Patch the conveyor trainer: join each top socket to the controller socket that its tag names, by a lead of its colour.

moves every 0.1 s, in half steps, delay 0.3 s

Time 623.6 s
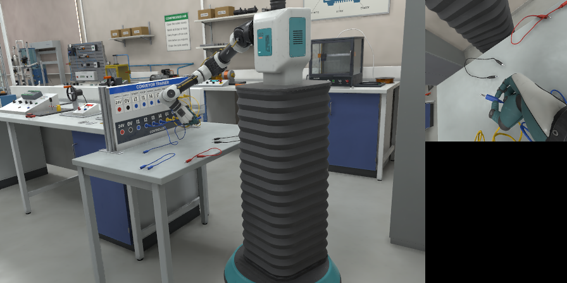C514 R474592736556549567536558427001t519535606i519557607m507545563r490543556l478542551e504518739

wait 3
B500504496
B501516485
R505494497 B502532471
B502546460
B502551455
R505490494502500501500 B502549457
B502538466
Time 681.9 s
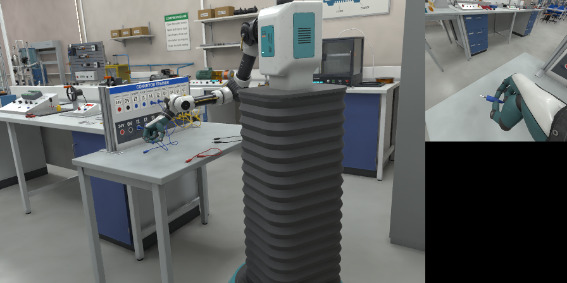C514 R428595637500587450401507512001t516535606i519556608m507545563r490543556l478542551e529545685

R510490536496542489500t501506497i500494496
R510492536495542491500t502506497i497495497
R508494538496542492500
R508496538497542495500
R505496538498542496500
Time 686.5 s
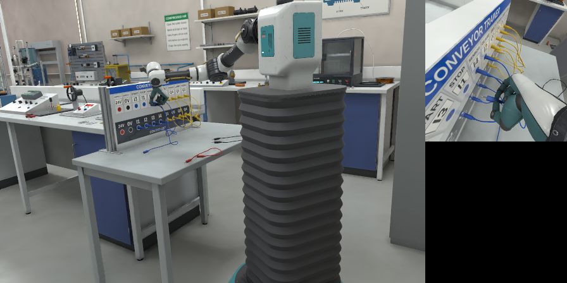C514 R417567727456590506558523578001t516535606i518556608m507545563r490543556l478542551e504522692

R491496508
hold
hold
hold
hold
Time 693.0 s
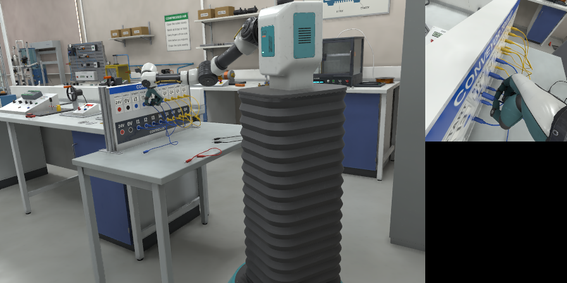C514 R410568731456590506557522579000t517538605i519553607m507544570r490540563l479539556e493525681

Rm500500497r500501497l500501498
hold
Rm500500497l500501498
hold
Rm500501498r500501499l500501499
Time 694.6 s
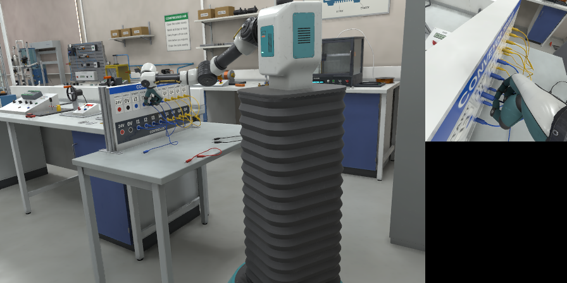C514 R409568731455589507557522579000t518538605i519553607m507545563r489542556l478541551e494525682

R505496494t501505497i501496496m500499505r500500503l501498502
Rt500496501i499507500m500498508r501498508l500499505
Rt500492502i499510500m499499506l500498505
R508492496t499491501i499510501r500499503
R508484499m500500502r500500502l500500502
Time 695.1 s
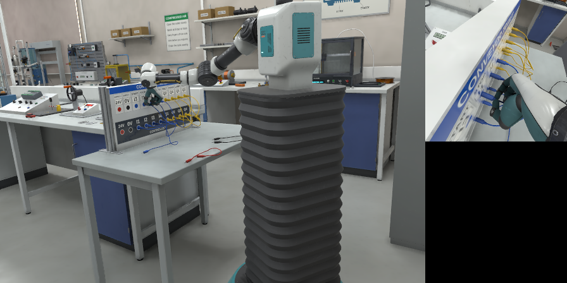C514 R409568731456589507557522579000t518538605i519554607m507544565r490542558l478540552e494525682

R513476500t499498499i499502500m500500502r500500502l501500502
R515472497m500500504r500500502
R520472488507496495500t500501500i500499500r500500502l501500502
R522476476516492490500
R530478463525488484500
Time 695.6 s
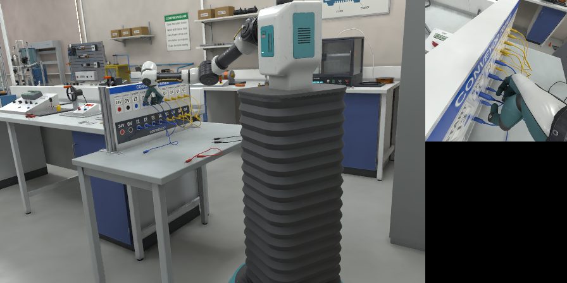C514 R410566731456589507557522579009t517530606i518564608m506543571r490540565l478539558e496524684

R537476450531486484500
R549480442533486481500
R558490434532484480500
R564512431526478477500
R561532434519472477500
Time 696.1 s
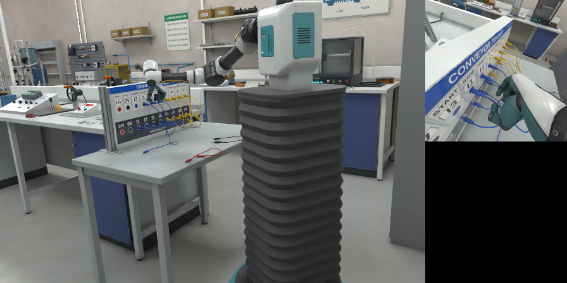C514 R417561724463591519551503586008t517530606i518564608m506543574r490540566l479539559e502526688

R543536453513468477500
R524530473509464482500
R505524484507462485500
R499526482504460485500
R497528475501460486500
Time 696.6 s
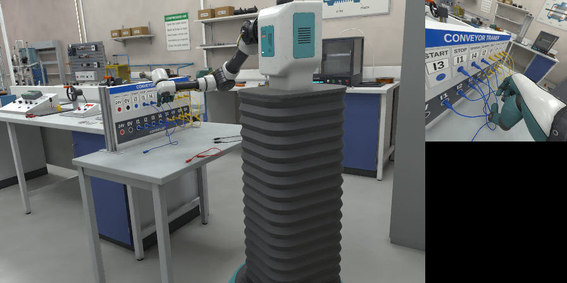C514 R430565711474592529531479593008t517530606i518564608m506543574r490540566l479539559e513533690

R498530470498460486500
R499530469498460486500
R499530466497460485500
R499532463496460486500
R499532463494460488500
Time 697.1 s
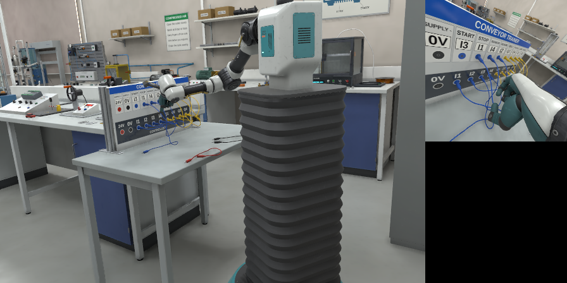C514 R430573706476594523497475597008t517530606i518564608m506543574r490540566l479539559e520533693

R499532463494460488500
R496532463493460487500
R495534465492460488500
R494536467490460490500
R491538467489460491500
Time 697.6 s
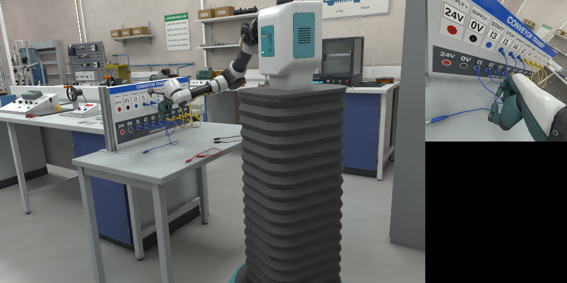C514 R430581697481597513463481591008t517530606i518564608m506543574r490540566l479539559e525533696

R490540468488460493500
R487542469487460494500
R484540472485460496500
R482540475481462498500
R476538476478464502500
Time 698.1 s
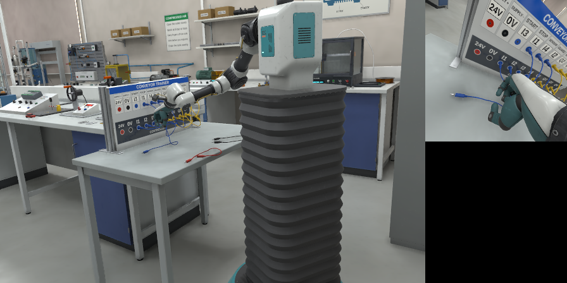C514 R428591689487599500434492575008t517530606i518564608m506543574r490540566l479539559e527532697

R471536479474468507500
R465534482470474512500
R463536495466484516500
R461538510467492519500
R464532522474500520500
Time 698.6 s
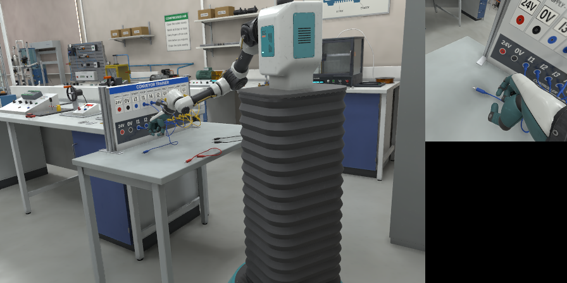C514 R423601683490597479415502553008t517530606i518564608m506543574r490540566l479539559e527534696

R468520523482504519500
R482506516492504514500
hold
R500496500
hold
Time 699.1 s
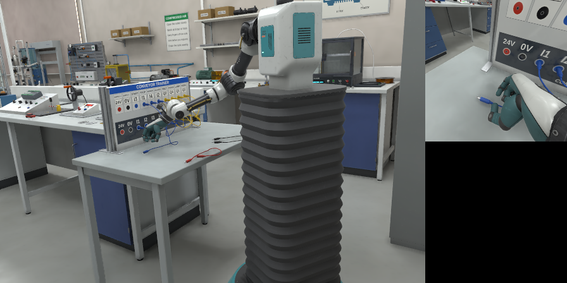C514 R414608686477588458413501548008t517530606i518564608m506543574r490540566l479539559e523539690

hold
R496508489
R493520484
R490534477498502499500
R491538480
R492538481
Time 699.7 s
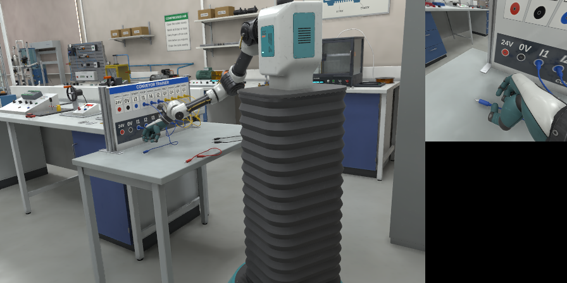C514 R413609686476588458413499549008t517530606i518564608m506543574r490540566l479539559e523540689

R496532486
R498524490
R501516493
hold
R503500497
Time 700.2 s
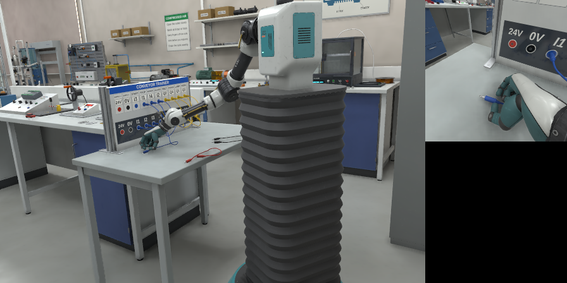C514 R410618682476587458413500549008t517530606i518564608m506543574r490540566l479539559e518546679

hold
hold
Rt500504500i501495500
hold
R503502497i500495500
Rt499502500i500495500
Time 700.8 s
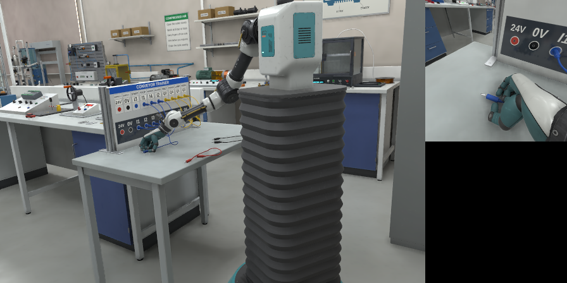C514 R410620681476587458413500549008t518531606i518564608m506543574r490540566l479539559e517547677

Rt499502500i500495500
Rt499500499i500498499
Rt500506497i501494497m500500498r500500498l500500499
Rt501511495i502489494m500500497r500500497l500500497
R504500498t501512495i502488494m500500497
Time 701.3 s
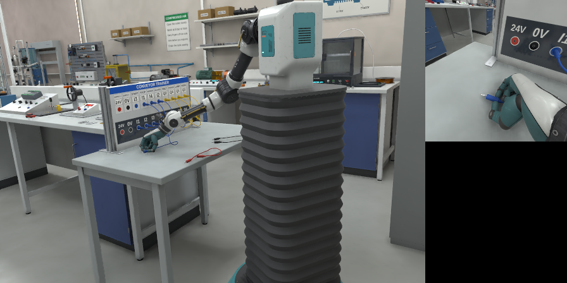C514 R410620681476587458413500549001t518534606i518558608m506543574r490540566l479539559e517547677

Rm500500497r500500497
Rm500500497r500500497l501501498
Rm500500497l501501498
Rm500500497r500500497l501501498
Rt501511494m500500497l500500498
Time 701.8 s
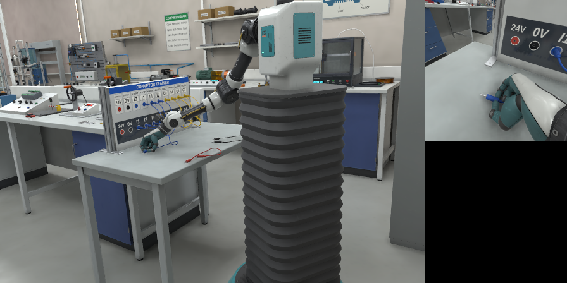C514 R410620681476587458413500549000t518535606i519556607m506543570r490540563l479540556e517547677

Rm500500497r500500497l500500498
hold
Rm500501498r499501498l500501498
hold
R504496498
R504492498m500501499r500501499l500501499
R504482498
R503468500t501508497i502492496m500501499r500501499
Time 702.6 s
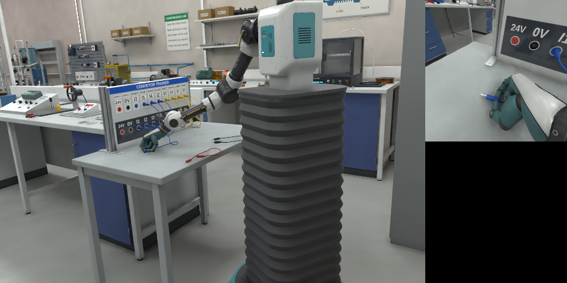C514 R410620681476587458413500550000t518535605i519556607m506544564r490541557l479541551e517547677

R508456496506498499500t500504498i501495498r500501499
R514444486514492498500r500502499
R521428481521494496500
R523404485527500496500t501506497i501493496
R521400496524514496500t501508497i501492496
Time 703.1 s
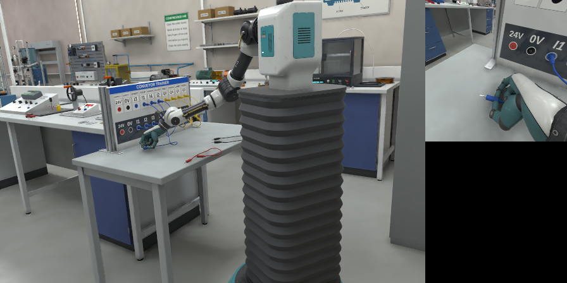C514 R410616682476588459413500549001t518535606i520556608m506545563r490542556l478542551e519545681

R520420511514528498500t501509496i501491495
R519448518503540497500t502510495i502490494
R519468518497542497500t502511494
R520476514494544498500t502512494i502489493
R520480511496544499500t501510495i501491494
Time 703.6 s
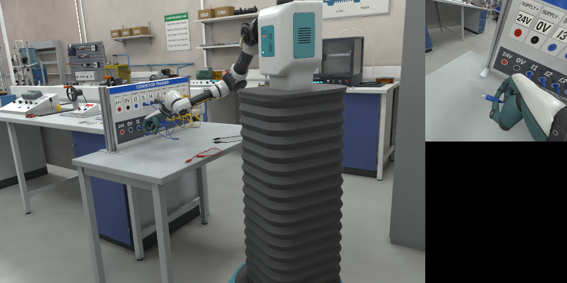C514 R416596682476594477418493557001t517535606i519556608m506545563r490544556l478542551e526537693

R520480511496544499500t501506497i499494496
R518480509496542499500t502505498i497495498
R517480511496542502500i500495498
R515478510496544502500
R515478510497544500500
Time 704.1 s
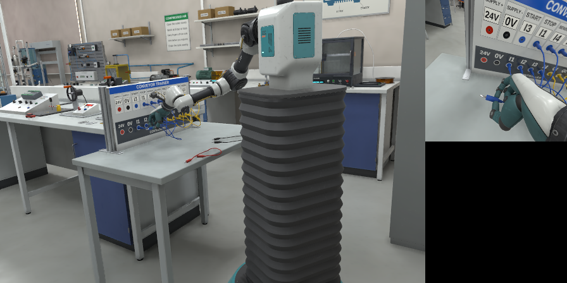C514 R420591685470594483443497582001t517535606i519556607m506545563r490544556l478542551e527534695

R514476511497544500500t501506497
R513474513499544502500t501508496i501494496
R510468516500544503500t501506497i501495497
R506464518500544503500
R505460519499542504500
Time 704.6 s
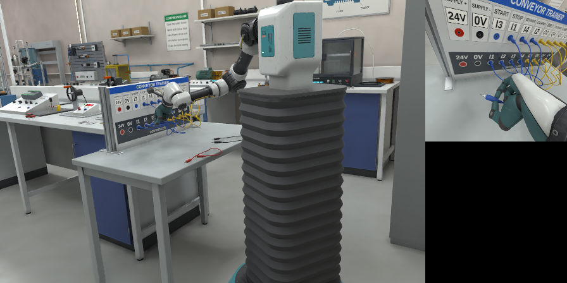C514 R423586689464593492476499597001t518534606i519556608m506545563r490544556l478542551e525537693

R501460521499542504500i500495498
R498458524499544504500
R494460526499544504500
R493460528498544506500
R487462528496542505500
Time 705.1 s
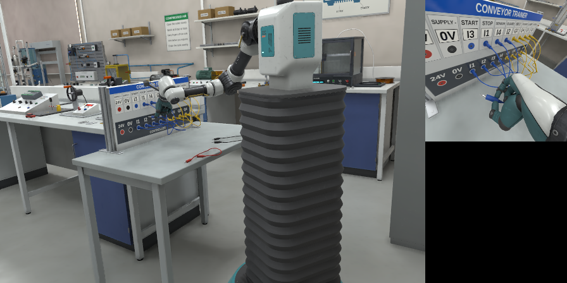C514 R424578695460591505511500599001t518534606i519556608m506545563r490544556l478542551e520538689

R479464529491542505500
R466472532483536505500
R453480539478530505500
R450488547475522506500
R455492549477516507500i501495497
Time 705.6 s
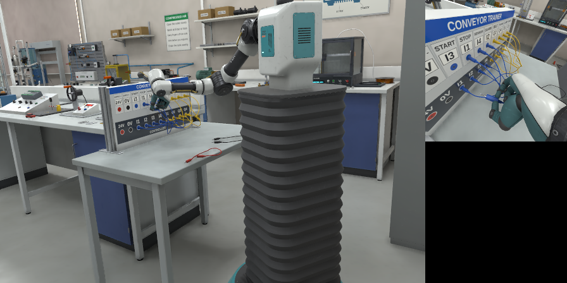C514 R421570702459590514545506589001t518535606i519556608m506545563r490544556l478542551e510538683

R471494539485508506500t501507496i501493496
R488494521t501509496
Rt501510495i502491495
Rt501506497i501495497
Rt501505498
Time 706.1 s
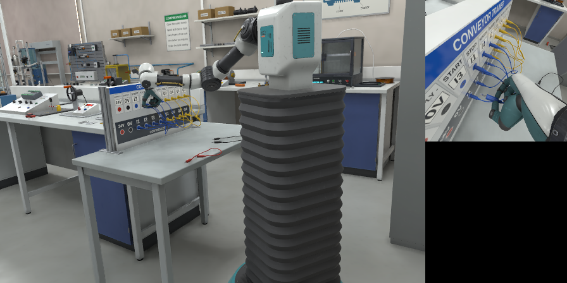C514 R411568712458590505557522579001t518535606i519556608m506545563r490544556l478542551e497531679

hold
hold
hold
R494496508502504501500
R485496519
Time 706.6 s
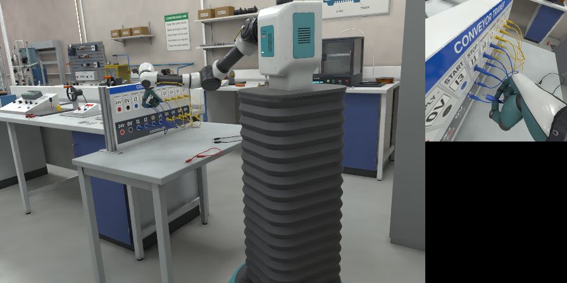C514 R410568712457590505556522579001t518535606i519556608m506545563r490544556l478542551e497531680

R474496526500504503500
R471496523
R475496518
R482496513t501507497i501494497
R492496507t501505497i501495497
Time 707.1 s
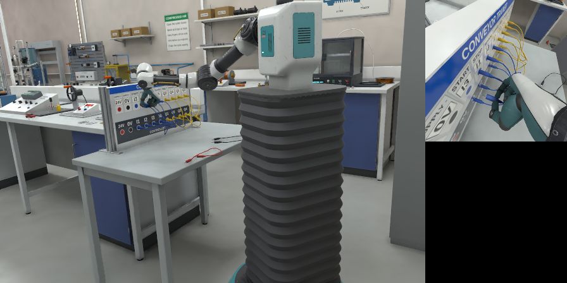C514 R407568716456590506558523578001t518535606i519556608m506545563r490544556l478542551e493530676

hold
Ri501495498
R504494498
hold
hold
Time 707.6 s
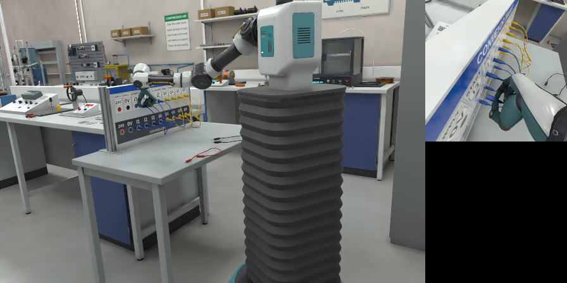C514 R403568718456590506558523578001t518535606i519556607m506545563r490544556l478542551e487527672

hold
R499498502
R495500503
R491498505
R493496505
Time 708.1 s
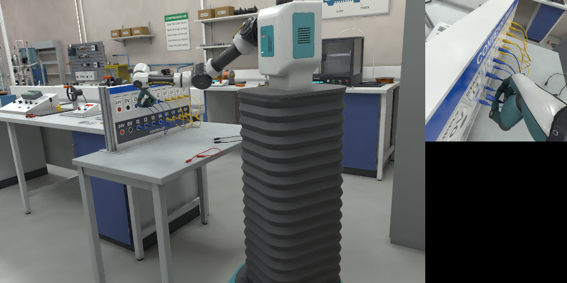C514 R403568718456590506558523578001t518535606i519556608m506545563r490544556l478542551e487527672

hold
hold
R504496498
hold
hold
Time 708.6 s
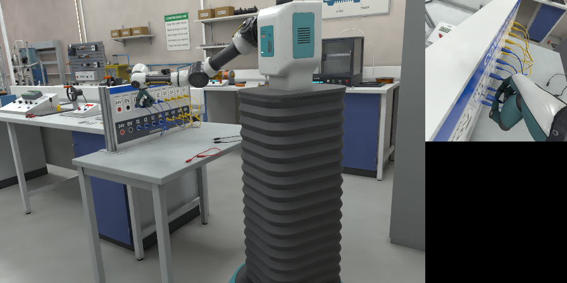C514 R401568720456590506558523578001t518535606i519556608m506545563r490544556l478542551e484525669

hold
R503494500
R502492501
R500492503
R497492503i501494496
R496494505t501507497i502493495
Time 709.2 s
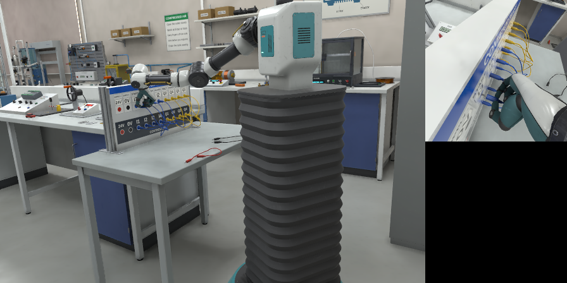C514 R401568720456590506558523578001t518535606i519556608m506545563r490544556l478542551e484525669

R495494503t501508497i502492495
R493494505t502509496i502491495
R492494504t502510496i501489494
Rt503511495i501488493
hold
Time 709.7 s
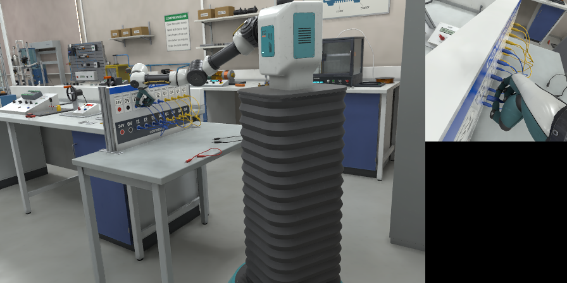C514 R400568721456590506558523578001t516535605i520556607m506545563r490544556l478542551e482523668

Rt504511495
hold
hold
Rt502506498i500494497
R501494498t499500500i500499500
R503494497t500498500i500502500
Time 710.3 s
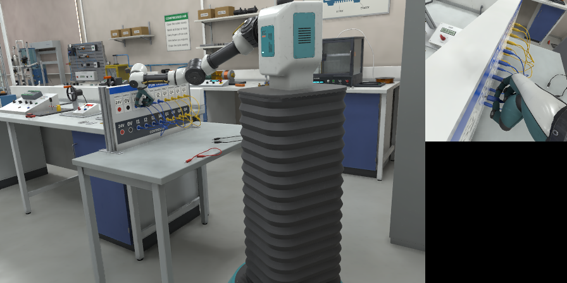C514 R399568721456590506558523578000t516535605i520556608m506545563r490544556l478542551e481521666

R505496497t500496500i500503500
R509496492t501497500
R516496487500498500500
R518496484t501501500i500502500m500499502r500499502l500499501
R519498482500496500500
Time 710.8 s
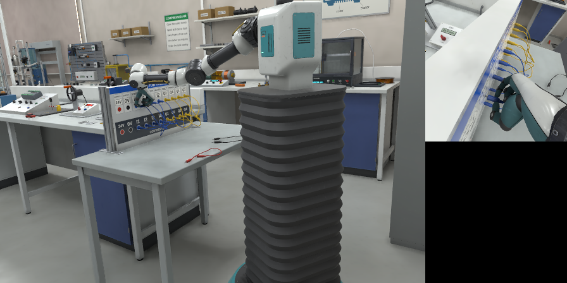C514 R399568721456590506558523578004t516533605i520559608m506545563r490544556l478542551e481522667

R514498488t500501500
Ri499501500m500499504r500499502l500500501
Rt501500501m500500506r500500504l501498505
Rm500500506r500500504
Ri499500500m500500506r500500504l500499503
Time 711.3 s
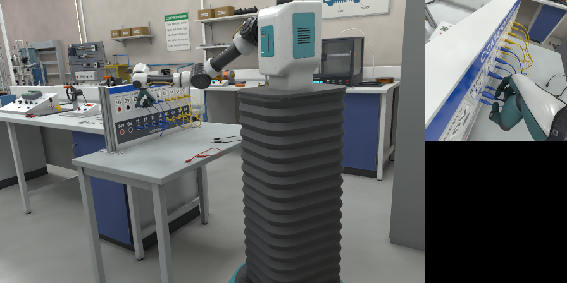C514 R402568718456590506556523579005t517533606i520561608m506544565r490542557l478541552e487527671

Rt500505500i500495500r500498505l500500504
Rm500500503
R503496500t500504500i500495500
Ri500495500
Ri500495500
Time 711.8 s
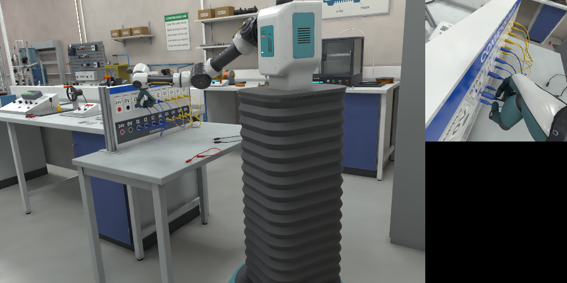C514 R402568718456590505556523579002t517535606i518559608m506544573r490541564l478539558e487527671

Rt500496500i500499500
R503494500t501505497i502493496m500500499r500500499l501500499
R499494502t502512493i503487492m500500497r500500497l501500497
R496494502t502517490i503484489
R490492502502500501500m500500497r500500497
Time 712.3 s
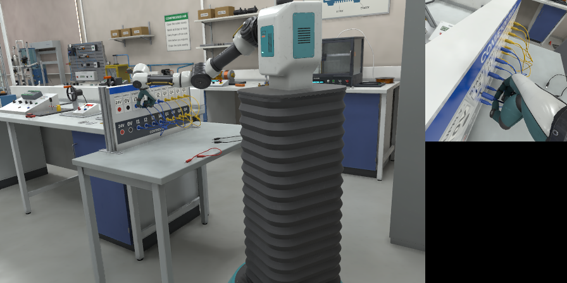C514 R402568719456590505556523579000t517536606i519555609m506544574r490540566l478539559e486526671

R486492504i503485490m500500497r500500497l500500498
R482492506m500500497l500500498
R480490509m500500497r500500497l500501498
R478490511m500500497r500500497l501501498
R478490511
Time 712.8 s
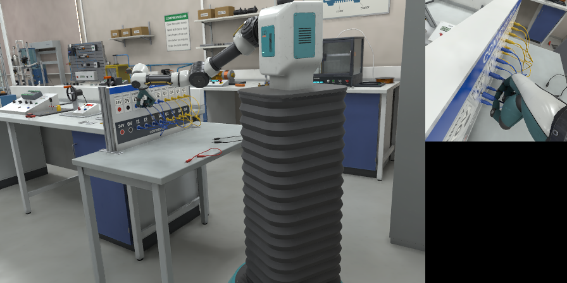C514 R401568719457590506557522579000t517538605i519553607m507544570r490540561l479540556e484525669

Rt503515491m500500497r500501498l500501498
hold
hold
Rm500501498r499501499l500501499
hold
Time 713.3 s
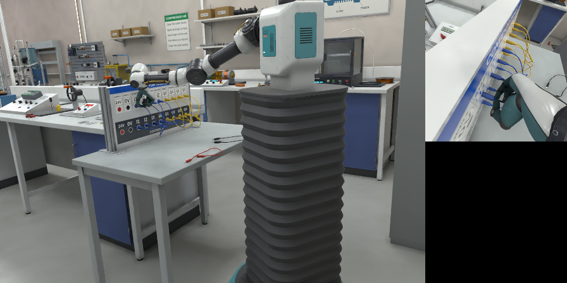C514 R400568720457590506557522579000t517538605i519553607m507544565r491541558l479541552e481522666

hold
R490494502r500501499
R496496499
R502498494
R508498491
R509498489
hold
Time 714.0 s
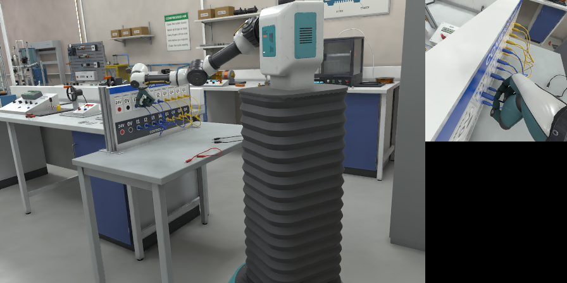C514 R400568720456590506557522579000t517538605i519553607m507545563r490542556l478542551e482523667

hold
hold
R503498493t502514492i503487491m500500501r500501500
Rt501505497i501496496m500499505r500498502l500499501
R505498494t500496501i499506500m500498508r500498505l501498504
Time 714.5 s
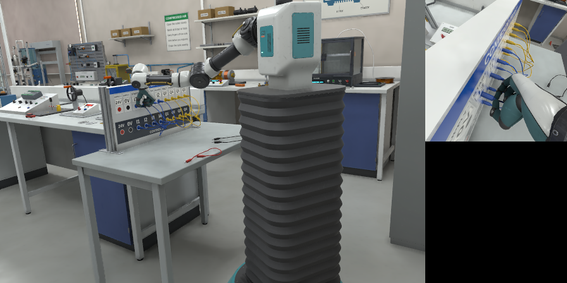C514 R401568719456590506557522579000t518538605i519553607m507545563r490542556l478542551e485526670

R506496492t500492502i499510500m500499510r500498509l501498505
R508492493t499491501i498510501l500499504
R510486498m500500502
R512478502t499498499i499502500m500500501r500500502l500500502
R515472497
